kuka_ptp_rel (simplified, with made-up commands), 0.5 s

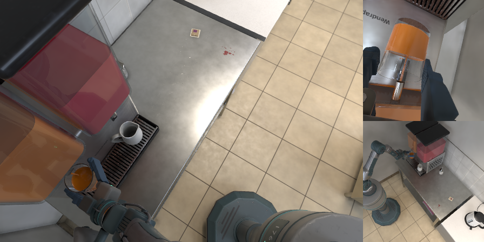R joints -18 47 108 14 -41 -5, 750 199 204, 90 14 -41, -14 99 1, 87. Torso joints 364. Camera 466 51 842, 19 -29 -94, -85 -53 -1

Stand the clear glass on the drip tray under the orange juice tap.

PTP_REL {A1 -0.38, A2 -0.78, A3 2.04, A4 0.18, A5 -1.30, A6 0.20}
GRIP(69.9)
